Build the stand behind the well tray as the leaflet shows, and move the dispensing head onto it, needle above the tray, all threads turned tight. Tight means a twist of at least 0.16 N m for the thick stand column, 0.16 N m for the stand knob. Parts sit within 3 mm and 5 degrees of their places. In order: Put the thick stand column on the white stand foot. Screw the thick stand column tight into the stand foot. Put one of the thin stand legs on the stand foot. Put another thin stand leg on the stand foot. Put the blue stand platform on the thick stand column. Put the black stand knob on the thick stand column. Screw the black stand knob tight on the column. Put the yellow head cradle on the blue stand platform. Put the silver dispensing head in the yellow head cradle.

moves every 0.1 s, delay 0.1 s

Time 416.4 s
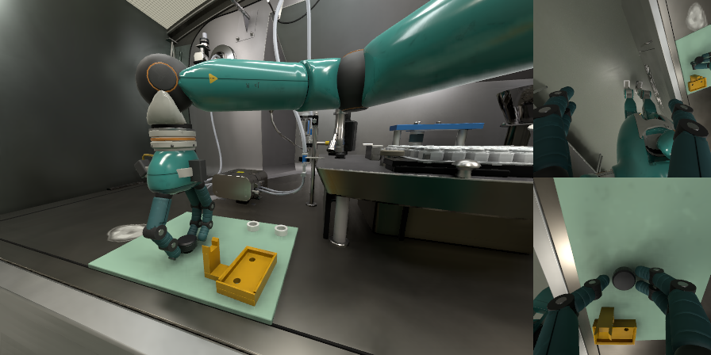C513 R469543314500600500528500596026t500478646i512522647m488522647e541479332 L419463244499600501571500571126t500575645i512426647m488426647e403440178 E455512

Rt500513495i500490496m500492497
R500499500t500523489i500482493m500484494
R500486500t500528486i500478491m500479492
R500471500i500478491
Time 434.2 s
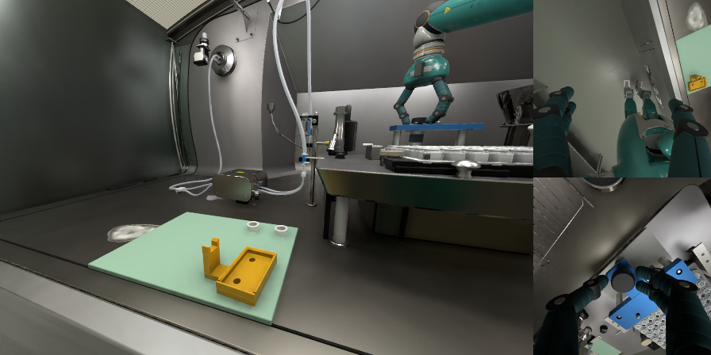C513 R606489377501600500569499428037t500472646i512526646m488527646e615450305 L419463244499600501571500571126t500575645i512426647m488426647e403440178 E455512

R500500499500440501500
R500500499500441501500
R500499499500441501500
R501499499500441500500
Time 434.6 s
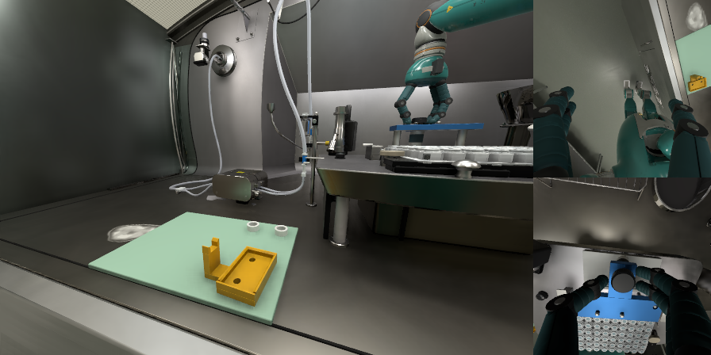C513 R606489376500600501600499508037t500472646i512526646m488527646e615450304 L419463244499600501571500571126t500575645i512426647m488426647e403440178 E455512

R501500499500441500500
R500501499500440501500
R500500500500441501500
R501500500500442501500
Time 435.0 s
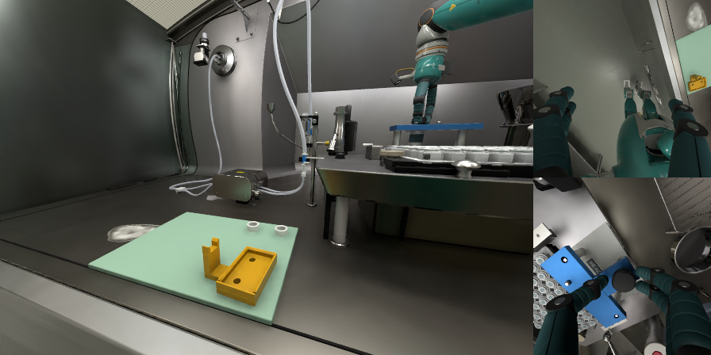C513 R606489376500600501565499576037t500472646i512526646m488527646e616449303 L419463244499600501571500571126t500575645i512426647m488426647e403440178 E455512

R501500500500451500500
R501500500500462500500
R500500500499479500500
R500500500499493500500
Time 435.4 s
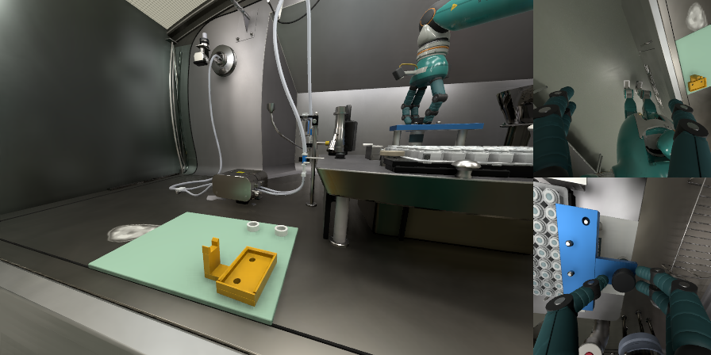C513 R607489376499600501504499600037t500472646i512526646m488527646e616449304 L419463244499600501571500571126t500575645i512426647m488426647e403440178 E455512

R500500500500499500500
hold
Rt500505500i500496500m500496500
R500500500500501500500t500513500i500489500m500488500
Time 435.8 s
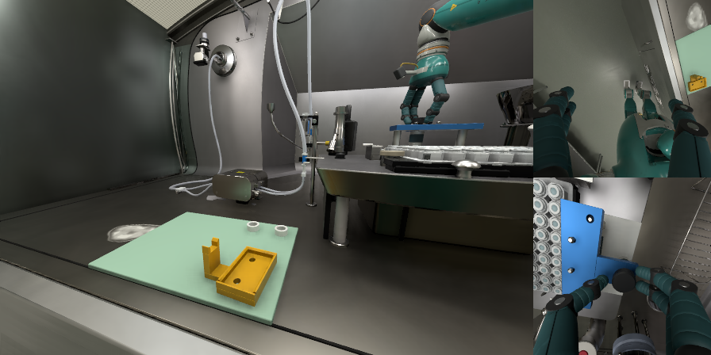C513 R607489376499600501503499600035t500473646i512526646m488526646e616449304 L419463244499600501571500571126t500575645i512426647m488426647e403440178 E455512

R500500500500502500500i500489500
R500500500500504500500t500504498i500498499m500498499
R500501500500506500500t500512494i500491496m500491496e501504501
R500501500500514500500t500523488i500483492m500483492
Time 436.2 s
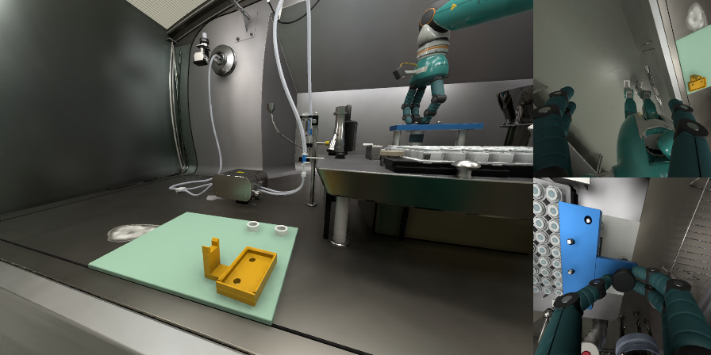C513 R607489376499600501509499600024t500480645i512521646m488521646e616450304 L419463244499600501571500571126t500575645i512426647m488426647e403440179 E455512

R499500500500525500500t500526486i500479491m500479491
R499499500500540499500t500523488i500482493m500482493
R499499500500552499500t500519492i500485495m500485495
R500499501500558499500
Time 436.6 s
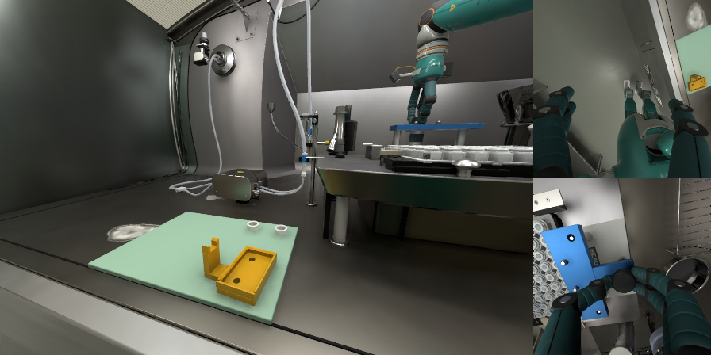C513 R606489376500600501560499580022t500481644i512520645m488520646e616450304 L419463244499600501571500571126t500575645i512426647m488426647e403440178 E455512

R500499501500560500500t500520492i500484495m500484495
R500499501501559499500t500523490i500482494m500482494
R500499501500559499500t500526488i500480493m500480493
R501499501500559499500t500527487i500479492m500479492
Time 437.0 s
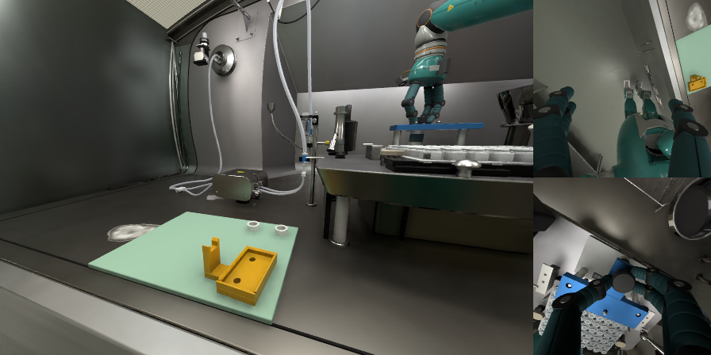C513 R606489377501600500600499505022t500481645i512520646m488519646e615449304 L419463244499600501571500571126t500575645i512426647m488426647e403440179 E455512

R501499501500559499500
R501499500501559499500
R502499500501560499500
R502499500500560499500e499504503
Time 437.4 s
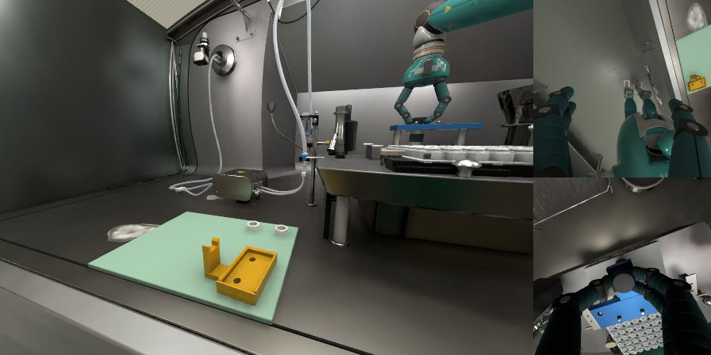C513 R606489377501600500567499426021t500481645i512519646m488519646e614449305 L419463244499600501571500571126t500575645i512426647m488426647e403440178 E455512

R502499500500560500500
R502499500500559500500
R502499499500559499500
R502499499499559499500
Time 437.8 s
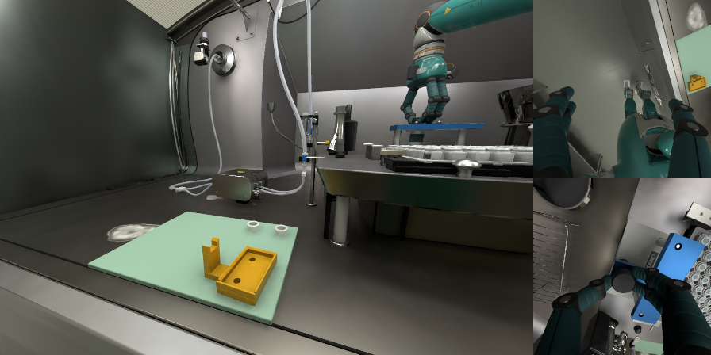C513 R606489377500600499486499401021t500481645i512519646m488519646e614450306 L419463244499600501571500571126t500575645i512426647m488426647e403440178 E455512

R502499498499559499500
R502499498500559499500
R501499498500559499500
R501499498500560499500
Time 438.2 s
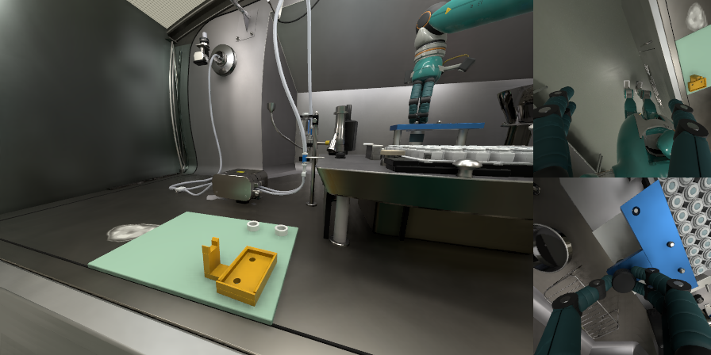C513 R607489377499600499415499447021t500481645i512519646m488519646e614449305 L419463244499600501571500571126t500575645i512426647m488426647e403440178 E455512

R501499498500560499500
R501499497500559499500e503501498
R500499497500559500500
R500499498500559500500
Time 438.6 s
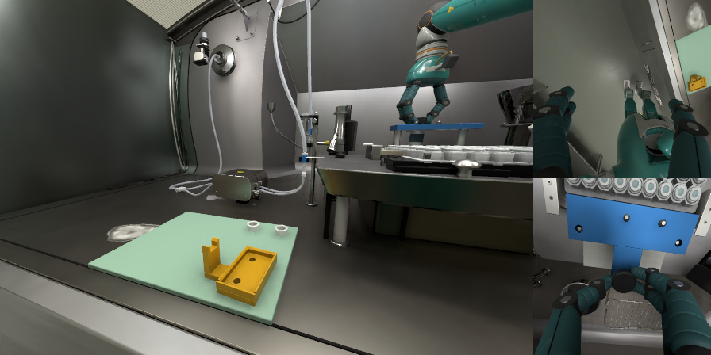C513 R607489377498600499405499532021t500481645i512520646m488519646e615449304 L419463244499600501571500571126t500575645i512426647m488426647e403440178 E455512

R500499498500558499500
R499499498500549499500
R499499499500538500500
R500499499500522500500
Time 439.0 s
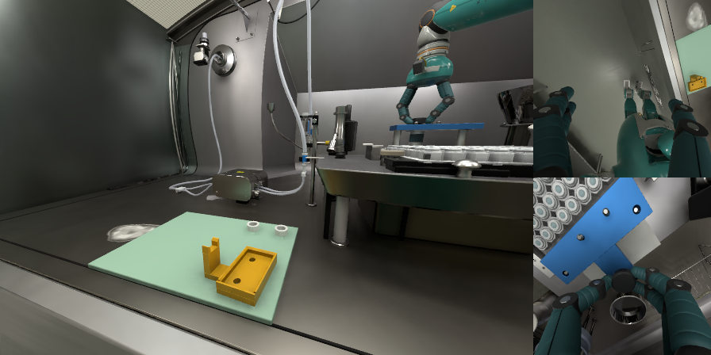C513 R607489376499600500451499587021t500481645i512520646m488519646e615449303 L419463244499600501571500571126t500575645i512426647m488426647e403440178 E455512

Rt500525488i500481492m500481492
Rt500519492i500485495m500485494
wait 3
R500499499
hold
hold
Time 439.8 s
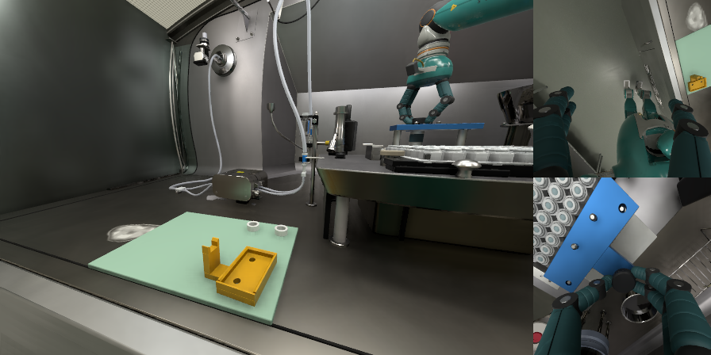C513 R607489376499600501457499590022t500481645i512520646m488520646e615448303 L419463244499600501571500571126t500575645i512426647m488426647e403440178 E455512

R500498499499499500500t500510497i500492498m500492498
R500498499499496500500t500499500i500499500m500499500
R500499499500486500500t500499500i500501500m500501500
R500499499500475501500t500498500i500502500m500503500
R500500499500460501500t500497500i500503500m500504500
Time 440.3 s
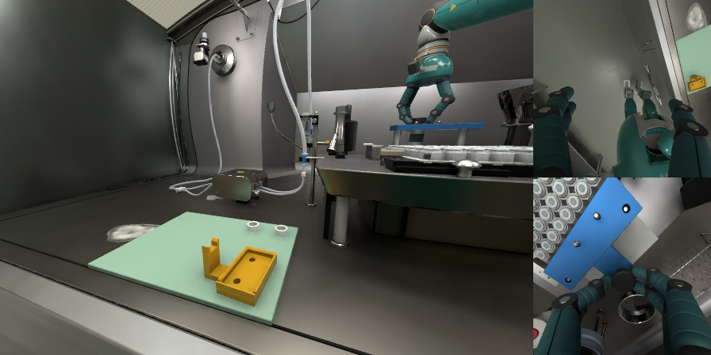C513 R607489376499600500448499586025t500479645i512522647m488521647e615449304 L419463244499600501571500571126t500575645i512426647m488426647e403440178 E455512

R500500500500447500500t500495500i500504500m500504500
R500500501500441500500m500504499
R500500501500441501500t500497500m500502500
R500500501500441501500t500498500
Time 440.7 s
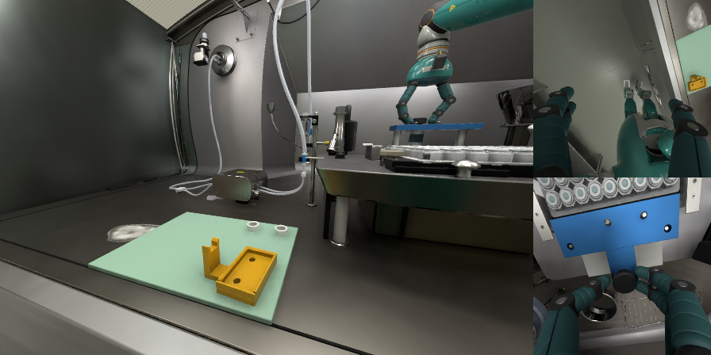C513 R607489376499600499405499531034t500475645i512526647m488526647e615449304 L419463244499600501571500571126t500575645i512426647m488426647e403440179 E455512

R500500501500441500500
R500500501500440500500e500505503
R499500501500440501500
R498500501500441501500
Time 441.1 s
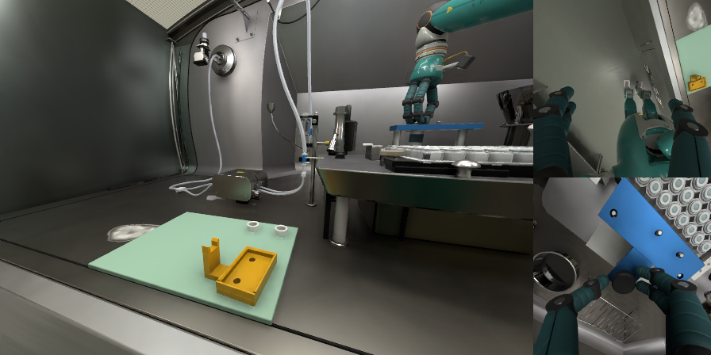C513 R607489377499600498423499437037t500473645i512527647m488527647e614450306 L419463244499600501571500571126t500575645i512426647m488426647e404440178 E455512

R499501500500441500500
R499500500500441500500
R500499500500441501500
R500500500500441501500
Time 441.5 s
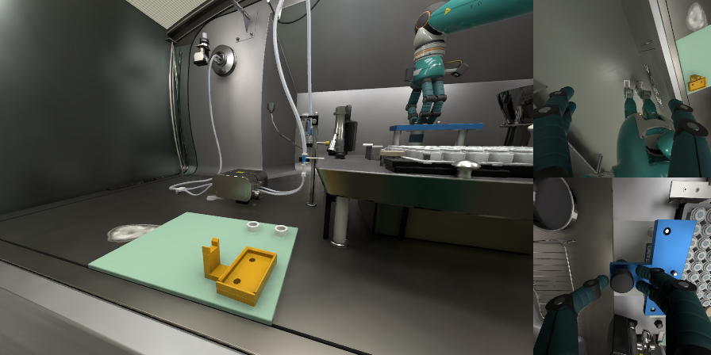C513 R607489377501600499488499401037t500473645i512527647m488527647e614450306 L419464244499600501571500571126t500575645i512426647m488426647e403440178 E455512

R499500500500440501500
R499500499500440500500
R499500499500441500500
R500500499500441501500
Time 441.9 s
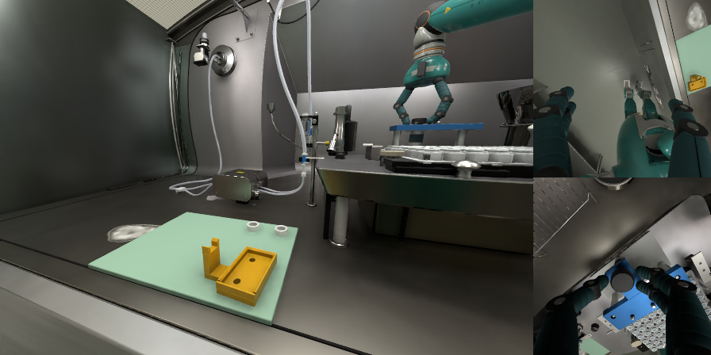C513 R606489377502600500577499436037t500473645i512527647m488527647e615450305 L419464244499600501571500571126t500575645i512426647m488426647e403440178 E455512

R500500499500441501500
R500500499500441501500e503503499
R500500499500441501500
R500500500500440501500
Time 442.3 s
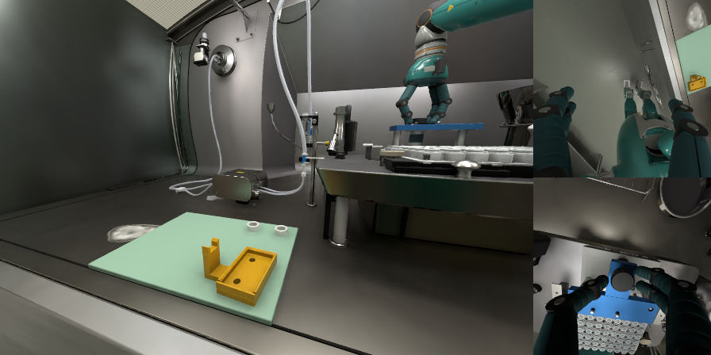C513 R606489376500600501598500519037t500473645i512527647m488527647e616450304 L419464244499600501571500571126t500575645i512426647m488426647e404440178 E455512

R501500499500440500500
R501499499500440500500
R501500500500442501500
R501500500500451501500
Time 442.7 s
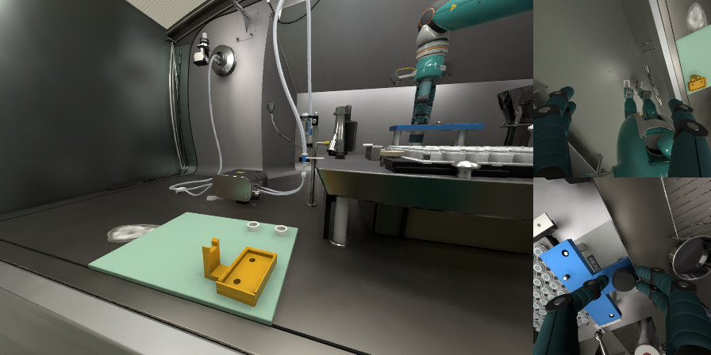C513 R606489376500600501548499588037t500473645i512527647m488527647e616450303 L419464244499600501571500571126t500575645i512426647m488426647e404440178 E455512

R500500500500462500500
R500500500500479500500
R500500500499492500500
hold
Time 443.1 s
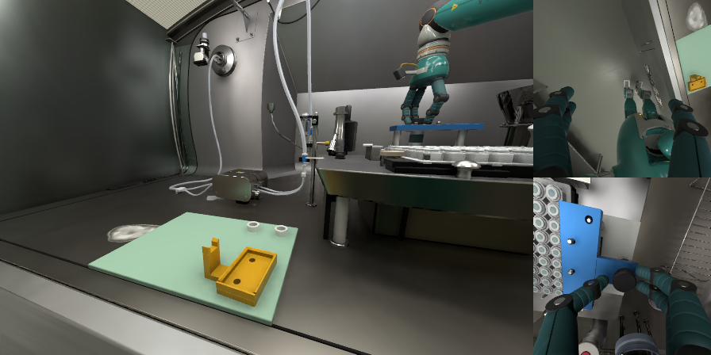C513 R607489376499600501504499600037t500473645i512527647m488527647e616450304 L419464244499600501571500571126t500575645i512426647m488426647e404440178 E455512

hold
hold
hold
R500501500
hold
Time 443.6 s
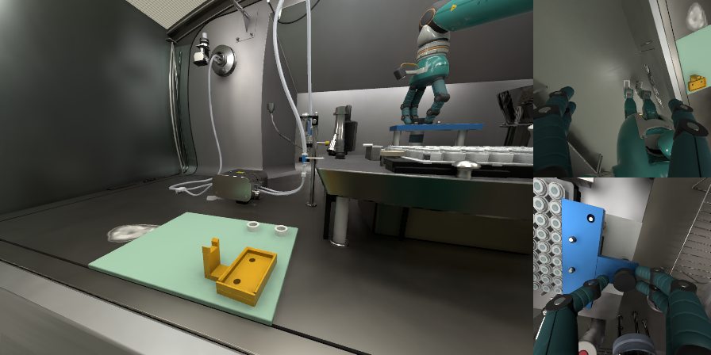C513 R607489376499600500503500600037t500473645i512527647m488527647e616450304 L419464244499600501571500571126t500575645i512426647m488426647e404440178 E455512

hold
hold
R500500501500502500500t500508500i500491500m500491500
R500500501500503500500t500512500i500487500m500488500
R500500500500503500500t500506500i500495500m500495500
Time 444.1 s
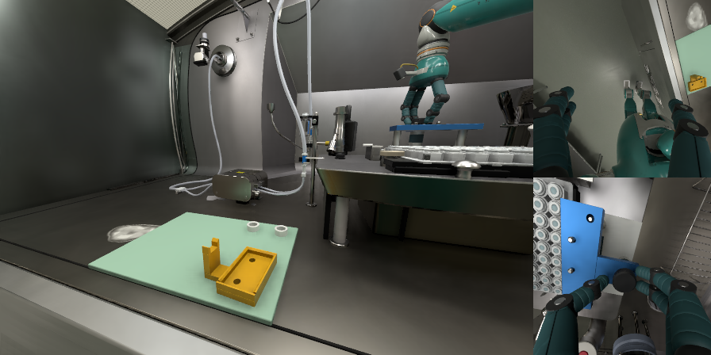C513 R607489376499600500505500600029t500477645i512523647m488523647e616450304 L419464244499600501571500571126t500575645i512426647m488426647e404440178 E455512

R500500499500506500500t500505498i500494498m500495498
R500500499500514500500t500515493i500487494m500488495
R500500500500525500500t500524488i500480491m500480491
R499500500500539499500t500526487i500478491m500479491
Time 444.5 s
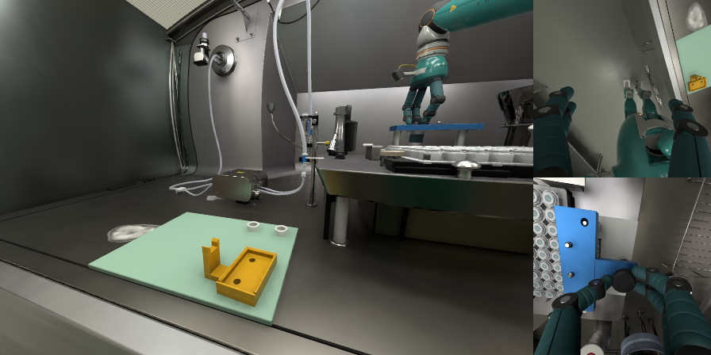C513 R607489376499600500520500598023t500480645i512520647m488520646e616450304 L419464244499600501571500571126t500575645i512426647m488426647e403440178 E455512

R499499500500550499500t500525487
R500499500501554499500e501502500
R500499500501555499500
R500499500500556499500
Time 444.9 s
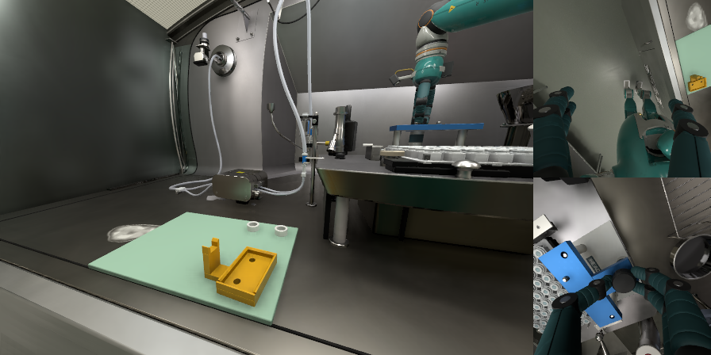C513 R606489376500600501580499559021t500481644i512520646m488519646e616450304 L419463244499600501571500571126t500575645i512426647m488426647e403440179 E455512

R500499500500556500500
R501499500500556500500
R501499500500556499500
R501499500500556499500
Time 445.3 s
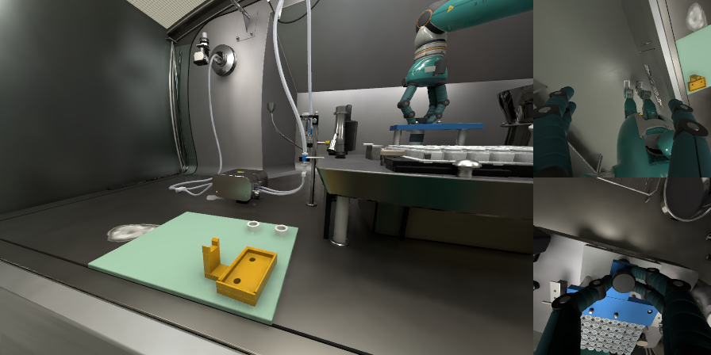C513 R606489377501600500598500481021t500481644i512520646m488519646e615450304 L419463244499600501571500571126t500575645i512426647m488426647e403440178 E455512

R501499500500556499500
R502499500500556499500
R502499499500556499500
R502499499500556499500
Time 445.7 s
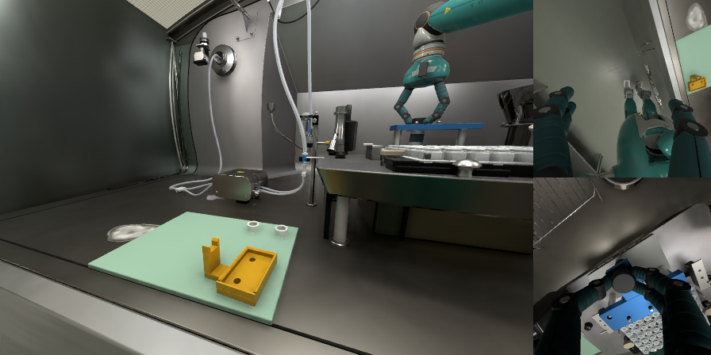C513 R606490377501600499552499415021t500481644i512520646m488519646e614449305 L419463244499600501571500571126t500575645i512426647m488426647e403440178 E455512

R502499499500556499500e500503502
R502499498500556499500
R502499498500555500500
R501499498500555500500
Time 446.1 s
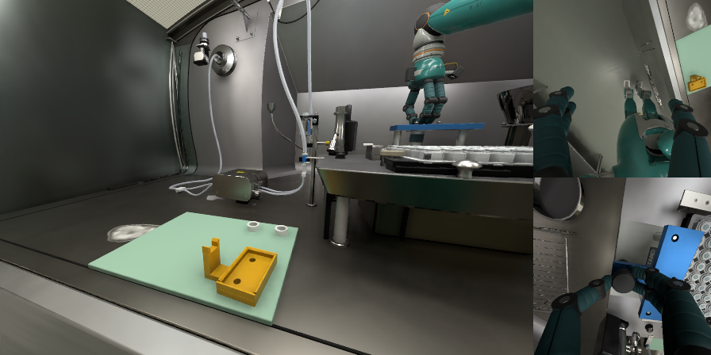C513 R607490377500600499472499404021t500481644i512519646m488519646e614450305 L419463244499600501571500571126t500575645i512426647m488426647e404440178 E455512

R501499498500556499500
R501499498499556499500
R501499497499555500500
R500499497500550500500
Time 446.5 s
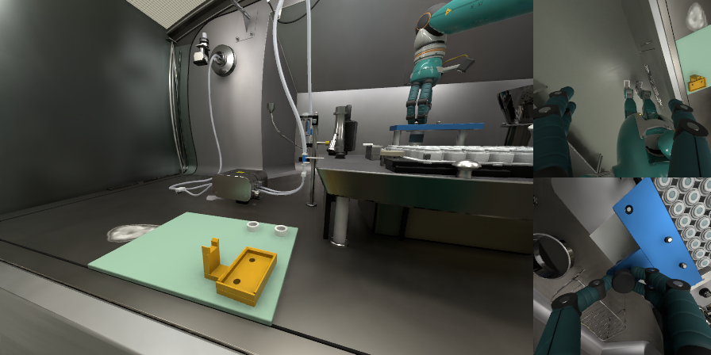C513 R607490377499600498410499455021t500481644i512519646m488519646e614450305 L419464244499600501571500571126t500575645i512426647m488426647e403440178 E455512

R500499497500544499500
R500499498500538500500
R500499499500531500500
R500499500500525500500
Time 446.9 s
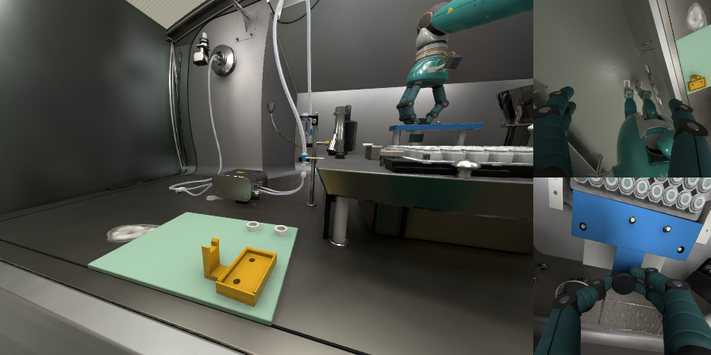C513 R607490376498600499401499515021t500481644i512518646m488521646e615449305 L419464244499600501571500571126t500575645i512426647m488426647e403440179 E455512

R500499501500520500500i500482492m500477491e501503500
R500499501500513500500
hold
hold
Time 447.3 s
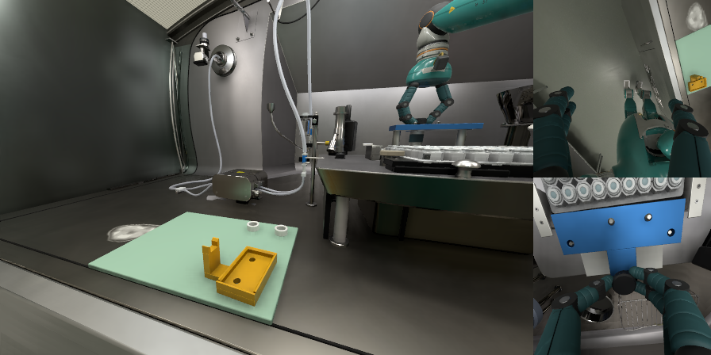C513 R607490376498600499407499538021t500481644i512518646m488521646e615449305 L419463244499600501571500571126t500575645i512426647m488426647e403440179 E455512

hold
R500499501501507500500
R500499501501514500500
R500499501500516500500
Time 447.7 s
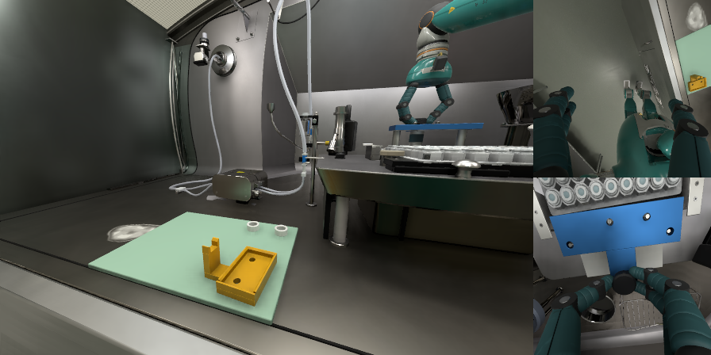C513 R607490376498600499410499543021t500481644i512517646m488521646e615449304 L419463244499600501571500571126t500575645i512426647m488426647e403440179 E455512

R501499502500515499500
R502499503501510499500t500523489i500486494m500476490
R502499503501504500500
hold
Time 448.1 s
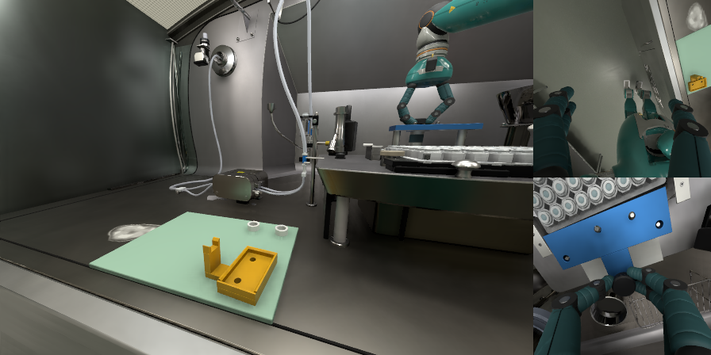C513 R606490376498600499418499558019t500481644i512515645m488522646e616449304 L419463244499600501571500571126t500575645i512426647m488426647e404440179 E455512

hold
R503498503t500512495i500494497m500487496
R503497503t500501500i500499500m500499500
Rt500498500i500501500m500501500
R502495502t500497500i500502500m500502500
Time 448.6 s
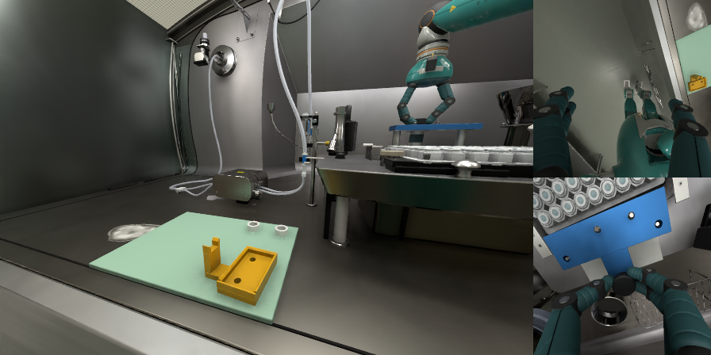C513 R607489376498600499418499558022t500480644i512516646m488523647e615449304 L419463244499600501571500571126t500575645i512426647m488426647e404440179 E455512

R498485499500498500500t500497499i500503499m500503499
R490477493500495500500t500492500i500510499m500508499
R475481479500488500500t500483501i500520500m500515500
R461491466500481500500t500476501i500526501m500522500
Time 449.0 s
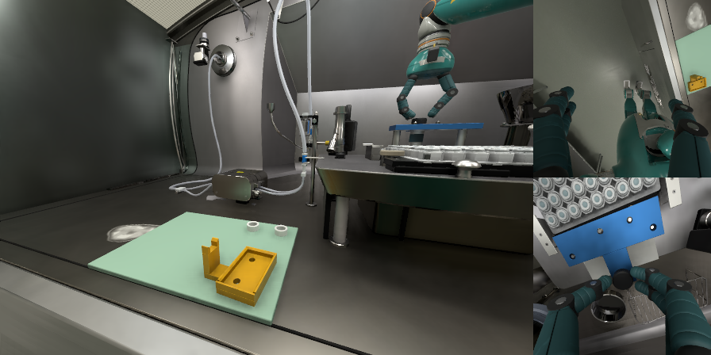C513 R603483373498600500416499553035t500474644i512523645m488529646e616448302 L419463244499600501571500571126t500575645i512426647m488426647e403440178 E455512

R454499460500476500500t500473501i500528501m500525500e515495478
R452504460500475500500i500520500m500518500e512499483
R452508460500475500500t500489500e508500488
R452509460499475501500
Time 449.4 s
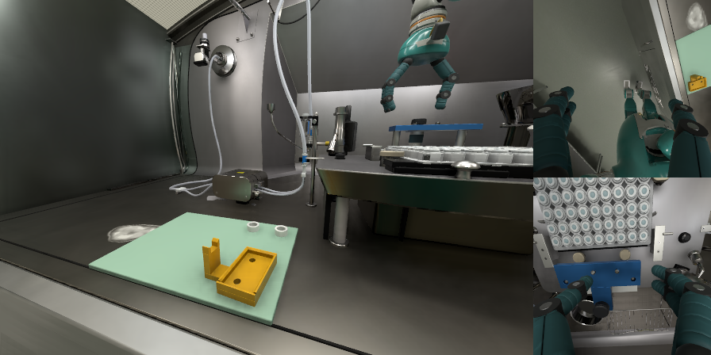C513 R584482357500600500402500522091t500446646i512553647m488554647e621447295 L419464244499600501571500571126t500575645i512426647m488426647e403441179 E455512

R452508460499475501500
R452508460499476501500
R451509461499476501500
R451509461499475501500
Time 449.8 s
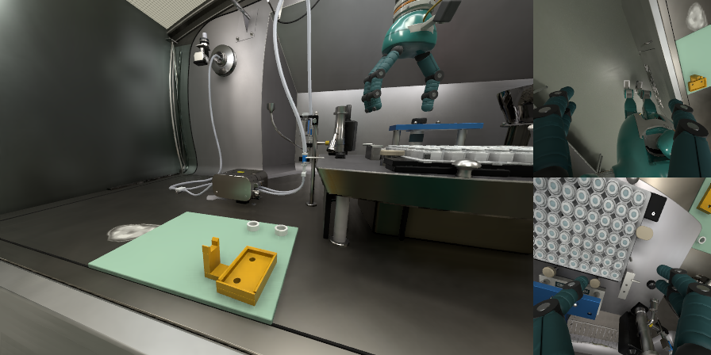C513 R564486339500600500401500486095t500443645i512555646m488556647e621446295 L419463244499600501571500571126t500575645i512426647m488426647e403440179 E455512

R450509463499474500500
R449510465499474500500
R447511467499475501500
R446512469499475501500
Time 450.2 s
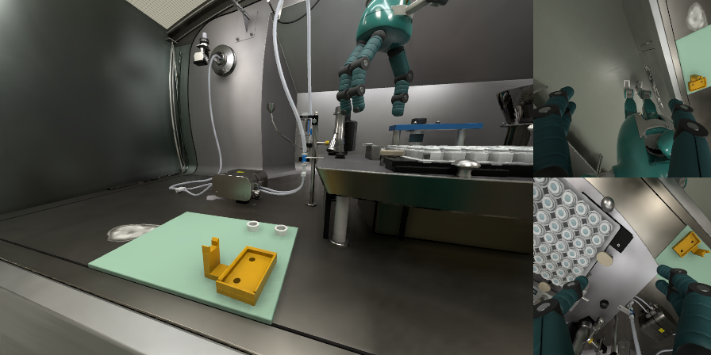C513 R545489325501600500411501455095t500443645i512556646m488556647e615448304 L419463244499600501571500571126t500575645i512426647m488426647e403440179 E455512

R446512472500476501500e452512542
R445513474500477501500e444511539
R444514477500477500500e438509534
R444516480499477500500e436513529
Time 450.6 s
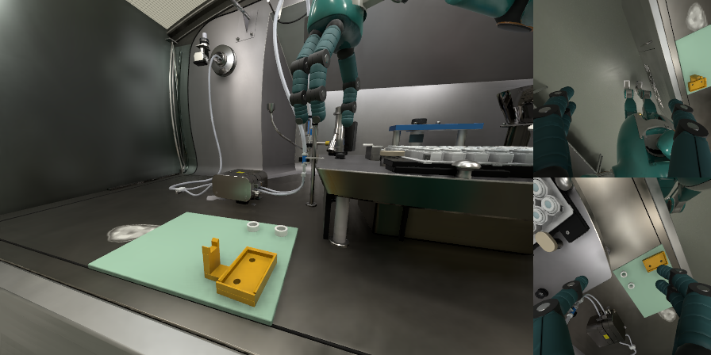C513 R519495311500600500436501423095t500443645i512556646m488556647e587455326 L419463244499600501571500571126t500575645i512426647m488426647e403441179 E455512

R450518483500477501500e443514520
R460522486500480501500
R474523490500487501500
R485524495
